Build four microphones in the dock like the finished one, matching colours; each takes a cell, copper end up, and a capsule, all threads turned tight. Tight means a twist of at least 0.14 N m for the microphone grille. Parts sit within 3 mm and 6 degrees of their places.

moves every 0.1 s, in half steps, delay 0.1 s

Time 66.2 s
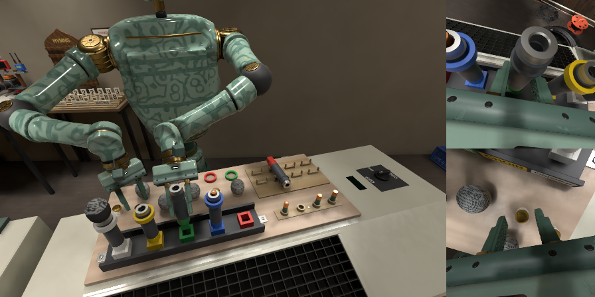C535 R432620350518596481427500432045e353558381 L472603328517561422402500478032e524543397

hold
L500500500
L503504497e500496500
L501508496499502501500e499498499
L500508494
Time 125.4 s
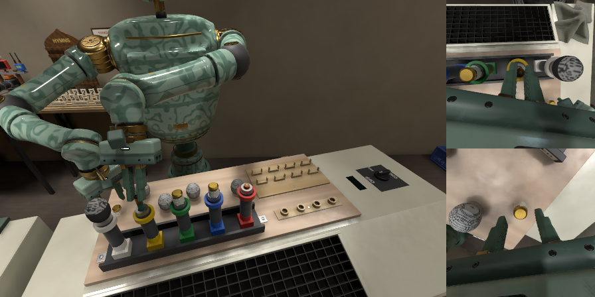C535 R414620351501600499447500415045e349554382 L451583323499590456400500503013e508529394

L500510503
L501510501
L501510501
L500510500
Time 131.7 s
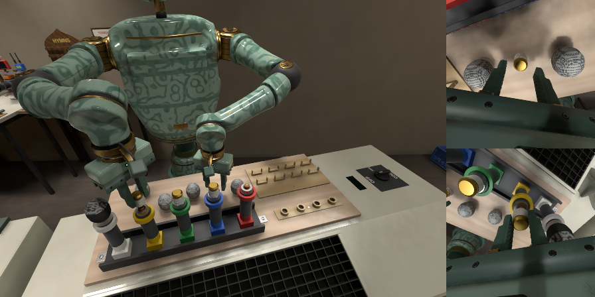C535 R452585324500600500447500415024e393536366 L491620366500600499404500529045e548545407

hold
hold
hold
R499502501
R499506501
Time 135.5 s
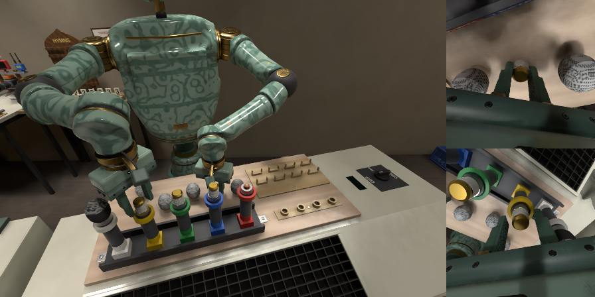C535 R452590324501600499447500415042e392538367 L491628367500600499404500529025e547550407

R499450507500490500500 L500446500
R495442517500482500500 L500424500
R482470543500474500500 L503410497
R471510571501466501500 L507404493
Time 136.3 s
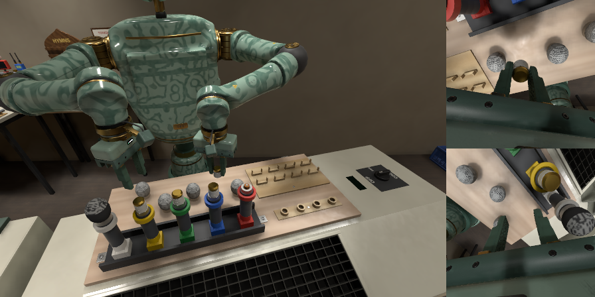C535 R444586344501600498480499402042e374539368 L496597360500600499404500529025e551530407

R469538569501464501500 L555450431
R470538562501464501505 L555452431
R474538555503464500500 L551458435
R477536546503464500505e473538518 L544466443
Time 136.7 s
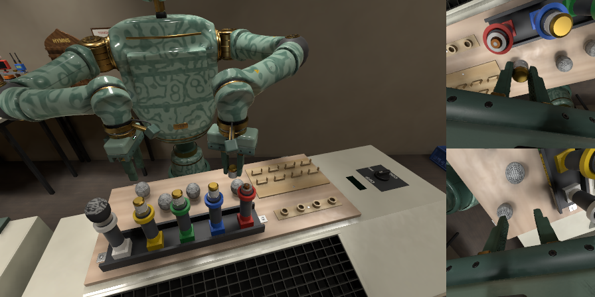C535 R438594358501600499507499400047e365545372 L508586346499600500404500529025e548527405

R478536536501464501500 L528488463
R479536529500466500506 L515508484
R481536524500464500500 L504514496
R482536519500464500504
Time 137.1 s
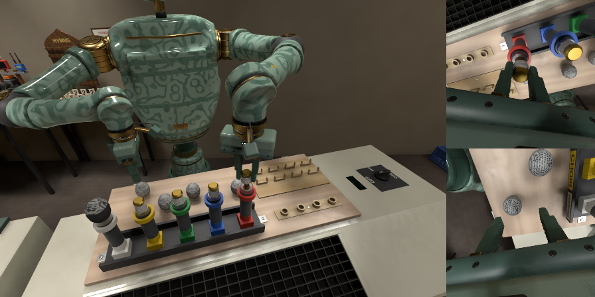C535 R433602365501600499532499405059e361553376 L513584339500600499404500529025e546527404

R484538518500466500500 L499502501
R485536516500472500500
R489532512500482500500
R495526506
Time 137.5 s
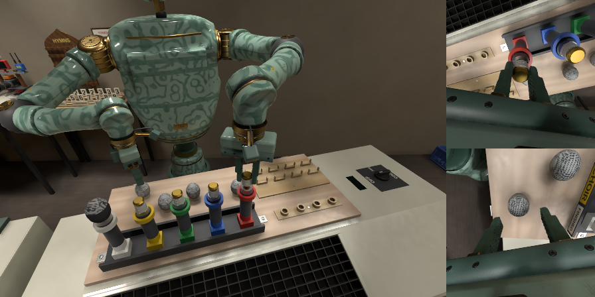C535 R430610368501600499553499415063e358558379 L513585339500600499404500529025e546528404

R499516501500498500500
R500508500
hold
hold
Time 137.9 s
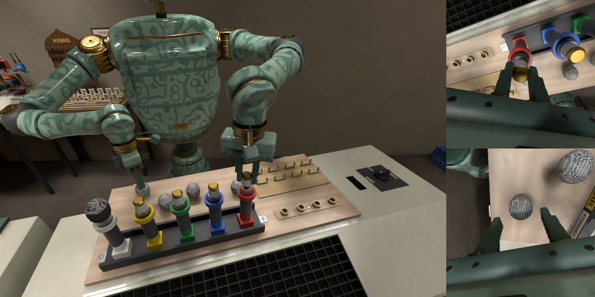C535 R430613368501600499555499416063e357560380 L513585339500600499404500529025e546528404

hold
L500500500
L501504501
L500508503497500500500
L500510503
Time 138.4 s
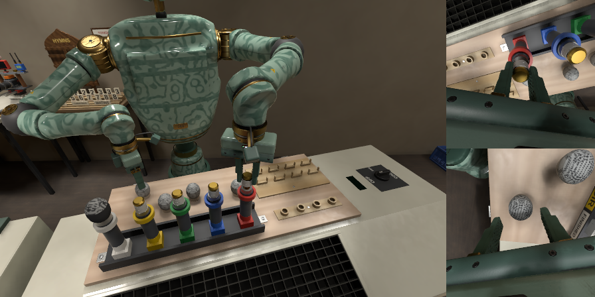C535 R430613368501600499555499416063e357560380 L513586339500600498404500529025e546528404

L500510500
L500510500
L499510501
L499512501
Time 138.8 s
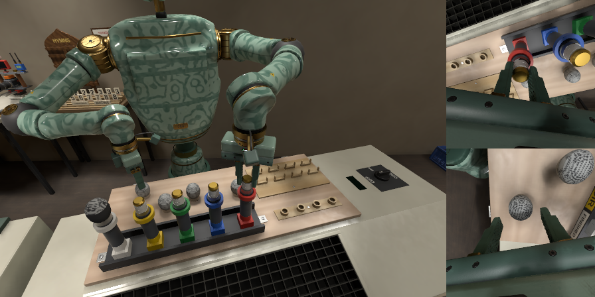C535 R430613368501600499555499416063e357560380 L513589339500600498404500529025e547530404

L501510501
L500498500
L500498500
hold
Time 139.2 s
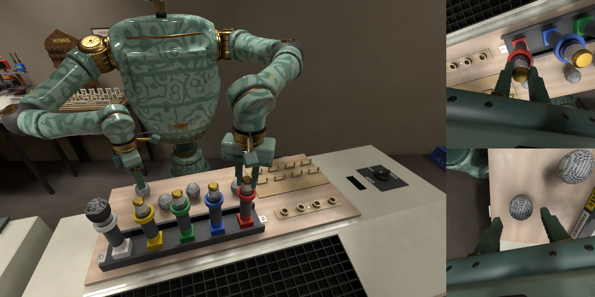C535 R430613368501600499555499416063e357560380 L513589339500600498404500529025e546530404

hold
hold
hold
L500500500500500500517
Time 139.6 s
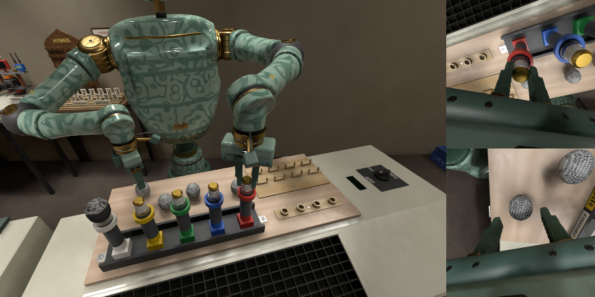C535 R430613368501600499555499416063e357560380 L513589339500600498404500529025e547530404

hold
hold
hold
L500498503
L500488503
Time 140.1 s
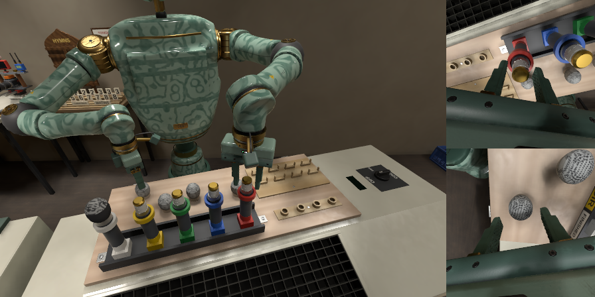C535 R430613368501600499555499416063e357560380 L513589339500600498404500529042e547530404

L499472501
L492456509500494500500
L483446522501488501500
L464472543501484501500
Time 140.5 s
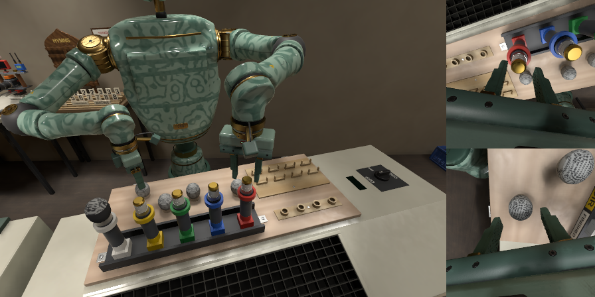C535 R430613368501600499555499416063e357560380 L511581341499600498403500525042e548525405

L446514565500482500500
L436540577501482499500
L434544578501480501500
L430548574501478501500
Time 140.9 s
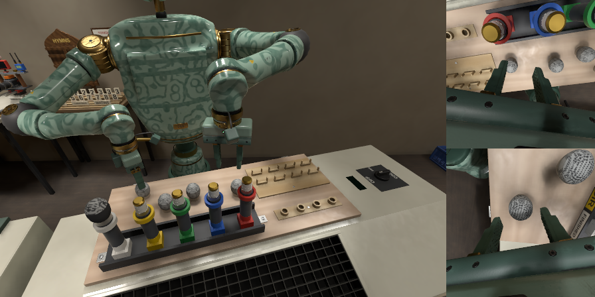C535 R430613368501600499555499416063e357560380 L499587356500600498401500511042e550524407

L427552566501476501512
L420560549501474501500
L419566526501472501509
L423572511501470501500
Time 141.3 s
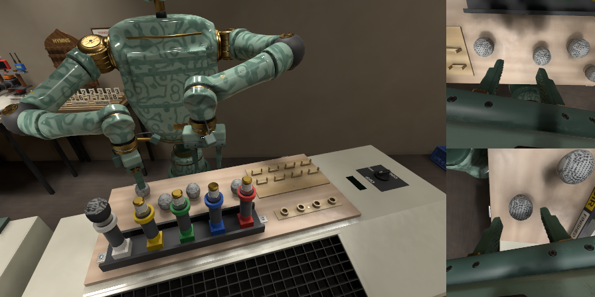C535 R430613368501600499555499416063e357560380 L483599366500600499400500492063e543528402

L431568502500472500500
L455554499500480500500
L479538500
L494522500499498501500
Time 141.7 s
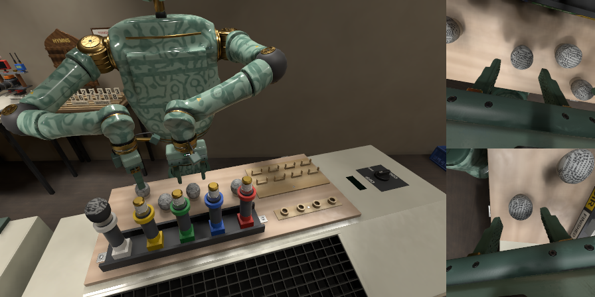C535 R429613368501600499555499416063e358560380 L472611366500600500403500477063e533535398

L497510500
L500502500
hold
hold
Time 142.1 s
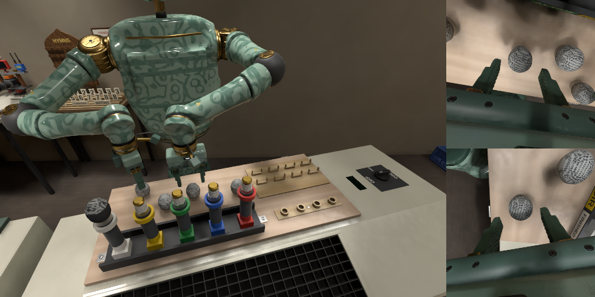C535 R430613368501600499555499416063e357560380 L472613366500600499403499478063e533536398

hold
R501506501 L500506500
R501516501 L499516501
R501530501 L500530503
R499540501 L501540501
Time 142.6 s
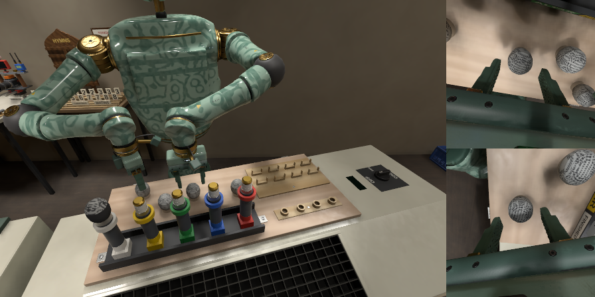C535 R430618368501600499555499416063e358562381 L472617366500600499403500477063e533539399

R499544501 L501546501
R499544501 L499542501
R501532501 L499532501
R500518500 L500518500
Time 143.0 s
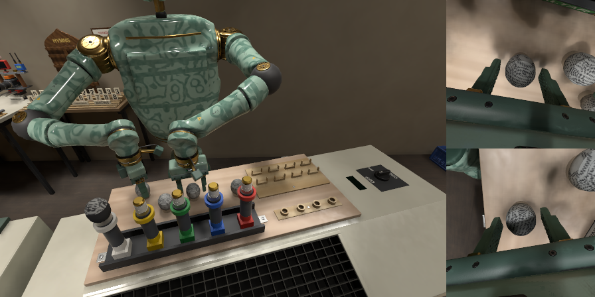C535 R430625368501600499555499416063e358567383 L472625366500600499403500477063e531544399

R500510500 L501510501
L501504501
R501502501
L500500500
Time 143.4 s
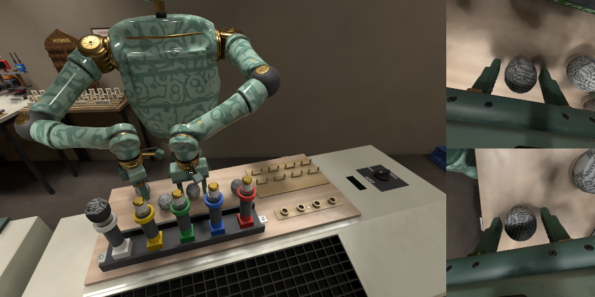C535 R430627368501600499555499416063e358567384 L472627366500600499403499477063e531545399

hold
R499498501499500499460 L499498501500500500460
R499498501499500499460 L499498501500500500460
R499498501500500500460 L500500500500500500460
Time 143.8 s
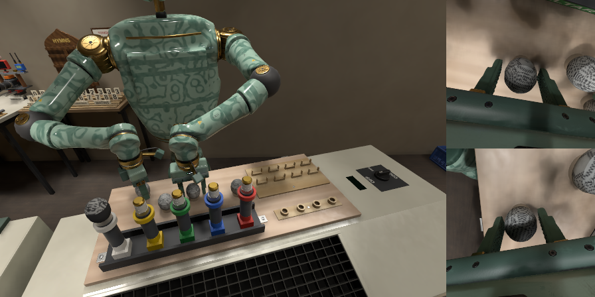C535 R430627368501600499555498416044e358568384 L472627366500600499403499477045e531545399

R500500500500500500490 L500500500500500500490
R500500500500500500490 L500500500500500500490
R501498501500500500490 L500500500500500500490
hold
hold
R500500500
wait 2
R500486500 L501486501
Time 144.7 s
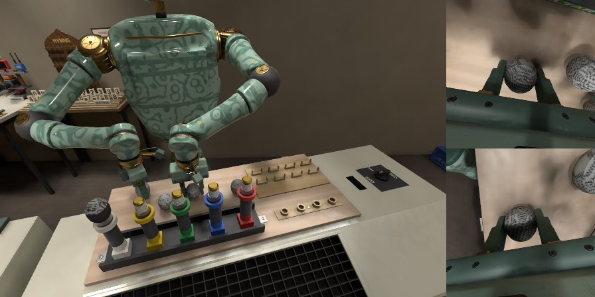C535 R430627368501600499555498416044e358568384 L472627366500600499403499477045e531546399

R500468500500498500500 L500468500500498500500
R499440501500490500500 L500438500500494500500
R500418500500482503500 L499414501500492500500
R504406496500474503500 L500396500500490500500
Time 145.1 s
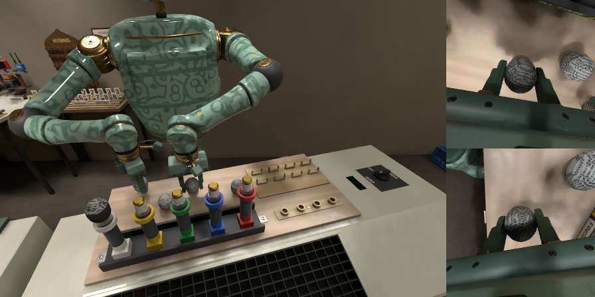C535 R430616368501600498560498420044e358561381 L472615365499600499403499474045e533538399

R511408491501468501500 L504390496500490500500
R516422485500464500500 L512394481503486500500
R522438479500464500500 L522402464503484500500
R524450471500464500500 L536418443500484500500
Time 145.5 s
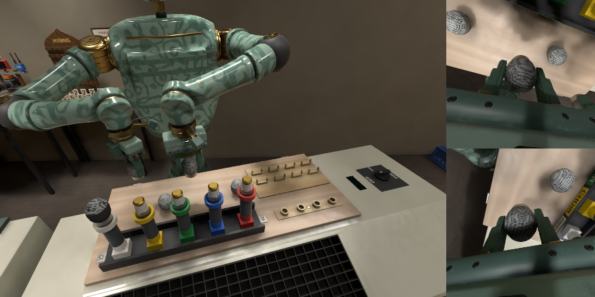C535 R433599365501600499578499438044e361551375 L475593362499600499406499465045e535523399

R528452463500464500500e535484483 L546434428500482500500
R532452450500464500500 L554446420500480500500
R534452439500464500500 L554454417499482499500
R536454425500464500500 L551460420499482499500
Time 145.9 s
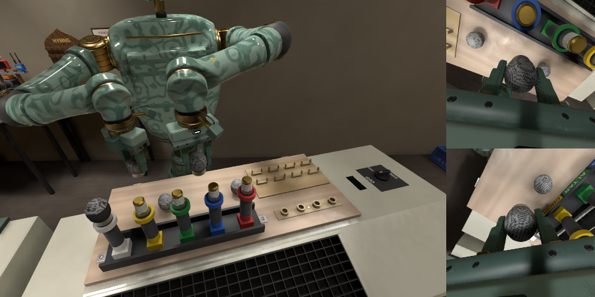C535 R439589355500600500592499461044e369547371 L485580345499600500412499453045e534518399

R538456413500468500500 L546466428499484499500
R538458408499470499500 L532488453499490499500
R538460408499470499500 L515510478499496499500
R537462412497472500500 L507514493499498499500
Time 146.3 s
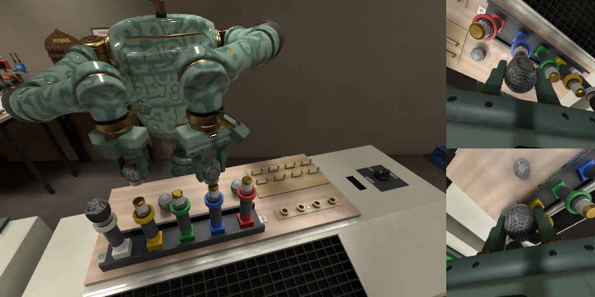C535 R447580336500600501599500484044e384542368 L492577334500600500416499446045e529519397

R533470422497476500500 L501506499
R520490448497484500500 L500502500
R507510477e523516505
R501514493
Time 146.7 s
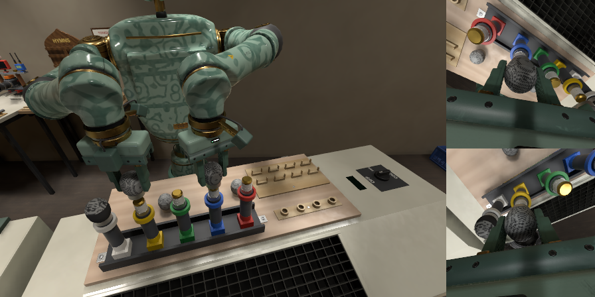C535 R452577325500600500600500497044e396541367 L493578334500600499416499445045e529520397

R500508497499500499500
hold
hold
hold
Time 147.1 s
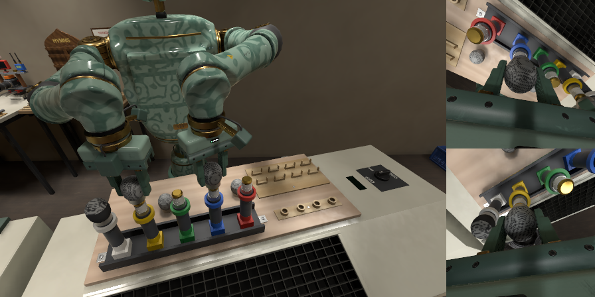C535 R452578324501600500600499497044e397542367 L493578334500600499416499445045e529520397

R499500501
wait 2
R499500501 L500500503
R497504503499500499500 L499504504
R496508504 L497508503
R497510503 L499510501
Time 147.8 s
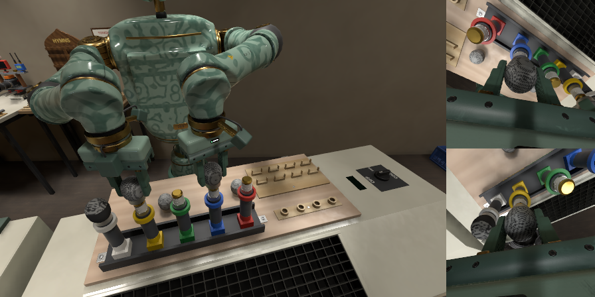C535 R452579324501600499600499497044e395543368 L492579334500600499416499445045e529520397

R500512503 L499510501
R501512501 L500510503
R500510503 L500510503
R499508501 L500510503
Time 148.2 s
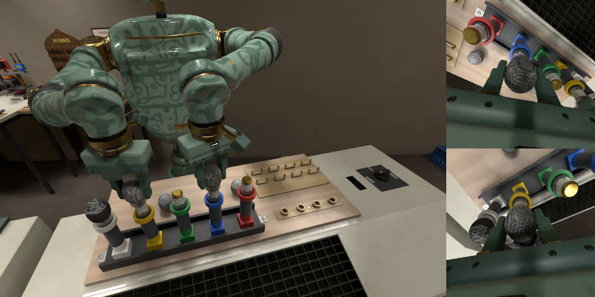C535 R452582325501600499600499497044e395545368 L492582334500600499416499445045e529522397

R499510501 L500510500
R500512500 L500510500
R500510500 L499510501
R499510501 L500510503
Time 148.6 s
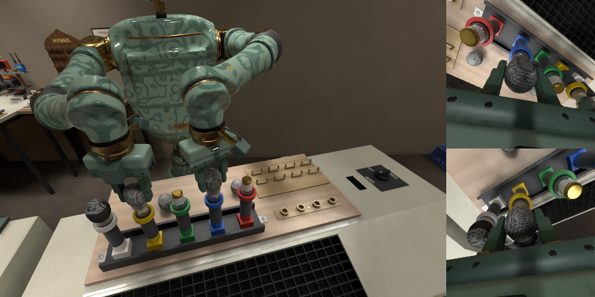C535 R452584324501600499600499497044e395547368 L492584334500600499416499445045e529523397

R500510503 L500510503
R500510503 L500510503
R500510500 L500510500
R500510500 L500510500
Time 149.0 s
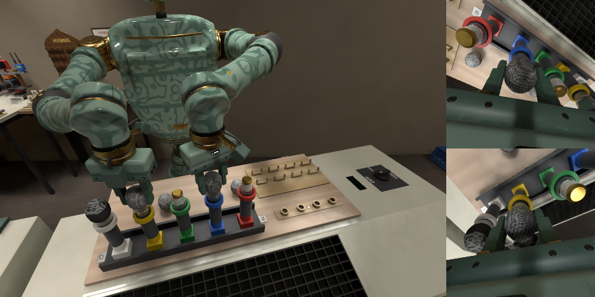C535 R452587325501600499600499497044e395548369 L492586334500600499416499445045e529525397

R500510503 L500510500
R500510503 L499510501
R499510501 L500510503
R500510500 L500512503
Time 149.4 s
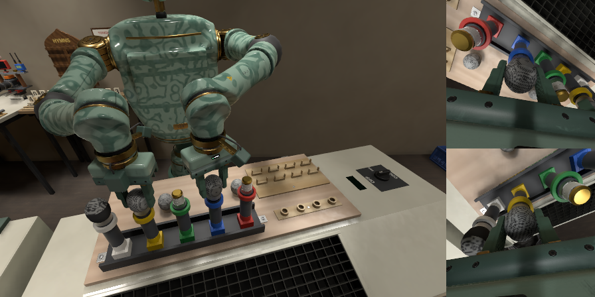C535 R452589325501600499600499497044e395550369 L492589334500600499416499445045e529526397

R500510500 L500512503
R500498500 L500498500
hold
hold
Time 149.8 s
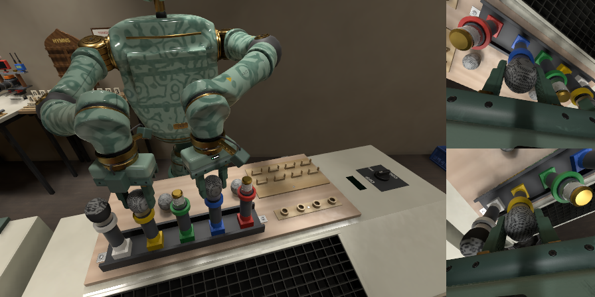C535 R452590324501600499600499497044e395550369 L492589334500600499416499445045e529526397

hold
hold
hold
R499500501500502500500 L499500501501502501500
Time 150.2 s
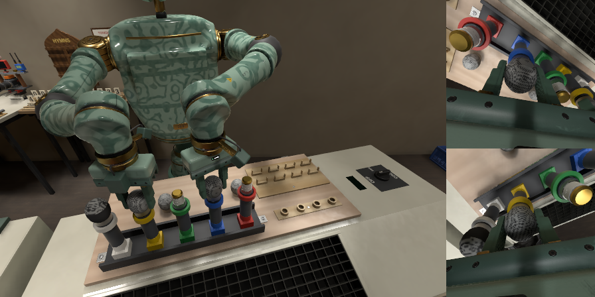C535 R452590324501600499600499497044e395550369 L492589334500600499416499445045e529526397

R499500501500510500500 L499502501501508501500
R499502501501524501500 L499502501500524503500
R499504501501556501500 L499504501499560501500
R499504501500588500500 L499504501499592501500
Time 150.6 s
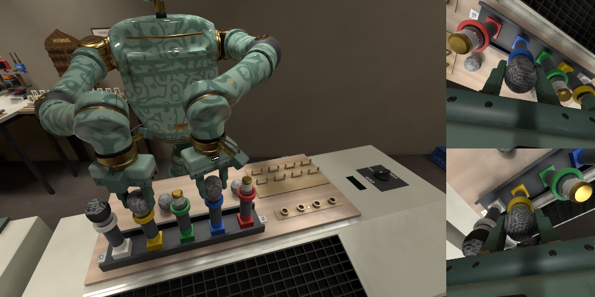C535 R452590324501600499599499483044e395549369 L493589334499600499410499457045e529528397

R499504501500602500500 L499504501499608501500
R500504500501606501500 L499504501501612501500
R500504500501606501500 L499502501501610501500
R499504501501606501500 L499502501500612503500
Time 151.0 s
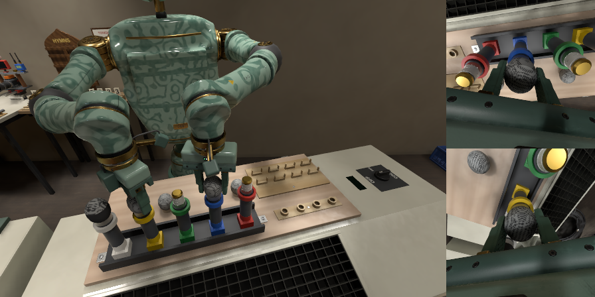C535 R452590324501600499562499421044e394545368 L493589334500600500405500532045e529532397

R497502503500606500500 L499502501500612503500
R499502501500606500500 L497502500500612503500
R499504501501606501500 L497502500500612503500
R499504501501606501500 L497502503499612501500
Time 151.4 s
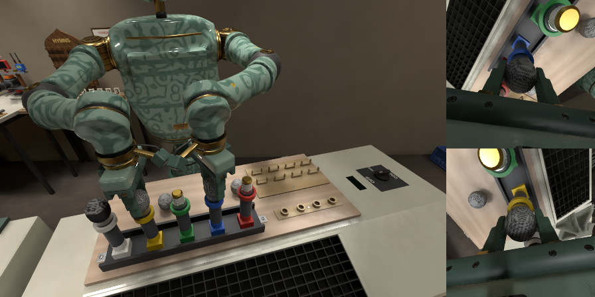C535 R452590324501600499489499401044e393541367 L492589334499600499459500591045e529537397

R500504503500604500500 L499502501500610500500
R500502503501606499500 L499502501500612500500
R499502501501606499500 L499504501500612500500
R499504501500604500500 L499502501500612500500
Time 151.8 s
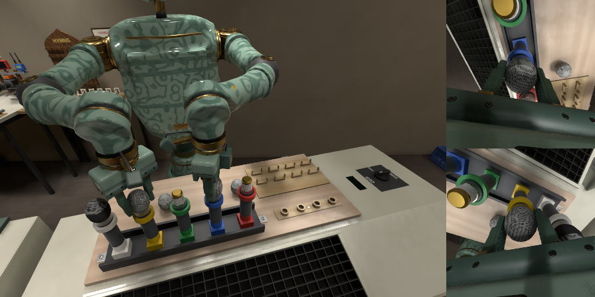C535 R452590324500600499422500437044e392538367 L492589334499600499538501592045e529540397

R500502503500604500500 L499502501499610501500
R499502501500604500500 L500502500499610501500
R499504501500604500500 L499502501499612501500
R499504501500606500500 L497502500499612501500
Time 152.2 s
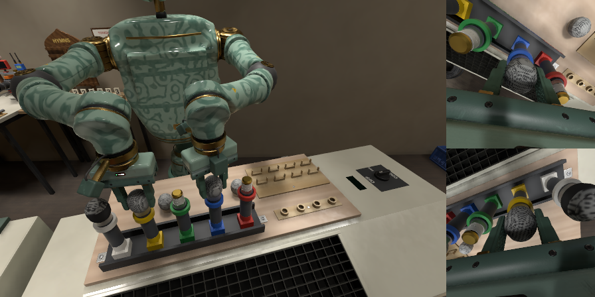C535 R452590324501600499400501508044e392534366 L493589334499600500593501537045e527544398

R499502501500606500500 L497502500500612503500
R499502501500596500500 L497502500500612503500
R499504501500558500500 L497502500499610504500
L496502502499600504500
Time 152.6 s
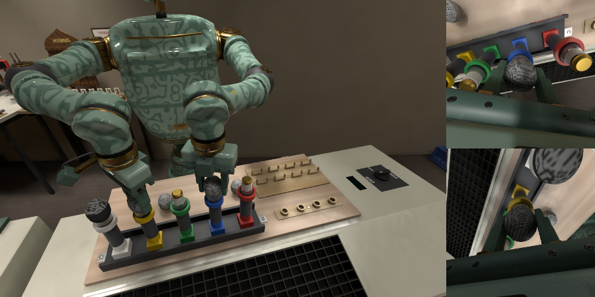C535 R452590324501600499432501573044e392530366 L493589334500600499586500448045e526547398

L497502503500562503500
hold
hold
R500498500500500500500 L500498500500500500500
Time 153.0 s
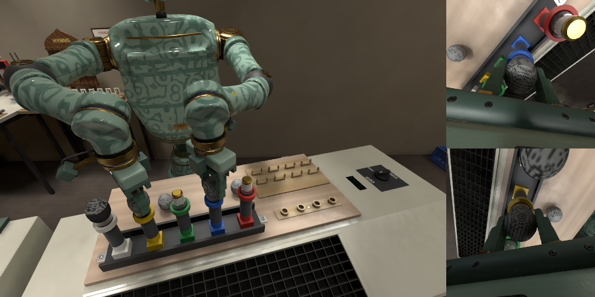C535 R452590324501600499433501574044e392530366 L493589334500600499569499427045e526548398

hold
hold
hold
hold
R499502501500482500510 L497502503501486501510
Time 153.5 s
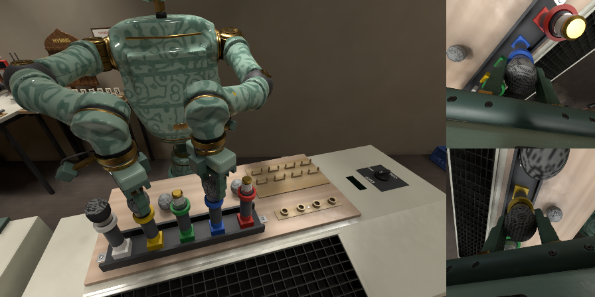C535 R452590324501600499433501574044e392530366 L493589334500600499569499427045e526548398

R497504503501462501500 L496502502503466503509
R499504501501432501500 L496502502501434501500
R501500501500408500500 L499500501501406499500
R501498501500396500500 L501500501501392499500
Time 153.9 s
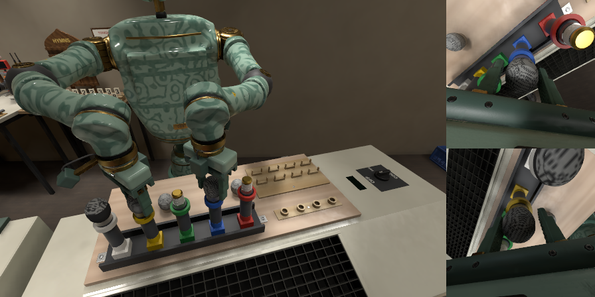C535 R452590324500600500411500545054e392533366 L492590334499600500590501455054e526547398

R499498501500394500500 L501498501501390499500
R499500501500394500500 L500498503501388499500
R500500500500394500500 L500498500501388499500
R501500501500394500500 L500498500500390500500
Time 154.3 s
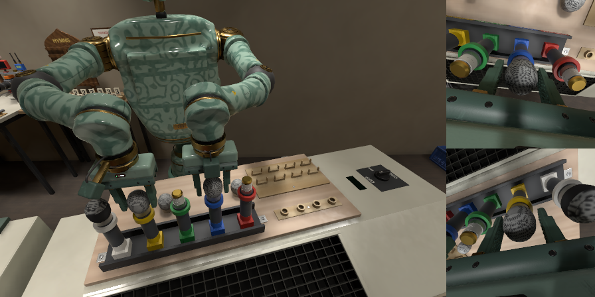C535 R452590325500600500405500469054e392537367 L492589334499600500594501535054e527544398

R501498501500394500500 L501500501500390500500
R500498503500394500500 L500500503501390499500
R500498500500394500500 L499498501501390499500
R500500500500394500500 L499498501501388499500
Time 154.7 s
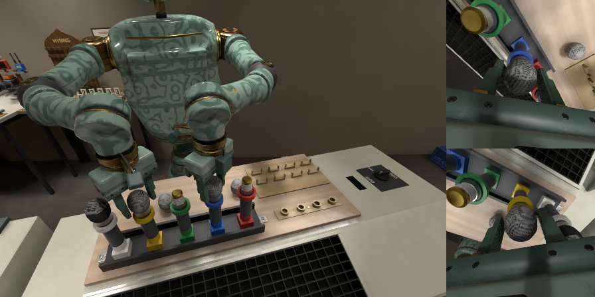C535 R452590325500600499454499411054e393541367 L492590334498600500540501592054e528541397

R500500500500394500500 L500498500501388499500
R500500503500394500500 L500500500501390499500
R500500503500394500500 L500498500501390499500e503476500
R500498500500394500500 L500498503500390500500
